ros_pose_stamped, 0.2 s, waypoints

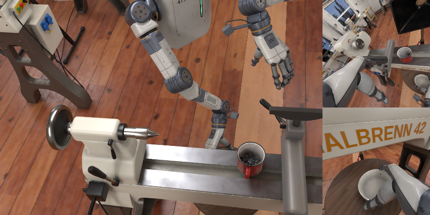R 456 -119 725, 67 2 -74, 12 -99 8, 96, tips 17 -11 123, 21 114 120, 4 106 126, -13 103 123, -28 100 105. L 476 24 1172, 0 0 -100, -100 0 0, 96, tips 15 12 123, 21 -106 124, 4 -106 125, -13 -107 122, -28 -104 102. Camera 978 -536 2007, -57 22 -79, 52 84 -14
right_pose: {position: {x: 0.4559, y: -0.1194, z: 0.7252}, orientation: {x: 0.931, y: 0.071, z: 0.358, w: 0.017}}
right_gripper: {position: 0.0960}
right_thumb: {thumb_x: 0.0172, thumb_y: -0.0109, thumb_z: 0.1233}
right_index: {index_x: 0.0208, index_y: 0.1139, index_z: 0.1203}
right_middle: {middle_x: 0.0036, middle_y: 0.1063, middle_z: 0.1256}
right_ring: {ring_x: -0.0130, ring_y: 0.1030, ring_z: 0.1228}
right_little: {little_x: -0.0275, little_y: 0.0998, little_z: 0.1046}
left_pose: {position: {x: 0.4758, y: 0.0244, z: 1.1724}, orientation: {x: -0.707, y: 0.707, z: -0.001, w: 0.000}}
left_gripper: {position: 0.0960}
left_thumb: {thumb_x: 0.0150, thumb_y: 0.0120, thumb_z: 0.1231}
left_index: {index_x: 0.0211, index_y: -0.1057, index_z: 0.1242}
left_middle: {middle_x: 0.0040, middle_y: -0.1062, middle_z: 0.1253}
left_ring: {ring_x: -0.0125, ring_y: -0.1069, ring_z: 0.1215}
left_little: {little_x: -0.0281, little_y: -0.1044, little_z: 0.1022}

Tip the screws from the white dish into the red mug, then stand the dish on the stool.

right_pose: {position: {x: 0.4555, y: -0.1207, z: 0.7211}, orientation: {x: 0.932, y: 0.070, z: 0.355, w: 0.015}}
right_gripper: {position: 0.0924}
right_thumb: {thumb_x: 0.0161, thumb_y: -0.0023, thumb_z: 0.1252}
right_index: {index_x: 0.0198, index_y: 0.1089, index_z: 0.1223}
right_middle: {middle_x: 0.0037, middle_y: 0.1003, middle_z: 0.1267}
right_ring: {ring_x: -0.0130, ring_y: 0.1020, ring_z: 0.1228}
right_little: {little_x: -0.0274, little_y: 0.0996, little_z: 0.1047}
left_pose: {position: {x: 0.4767, y: 0.0243, z: 1.1720}, orientation: {x: -0.707, y: 0.707, z: 0.000, w: 0.000}}
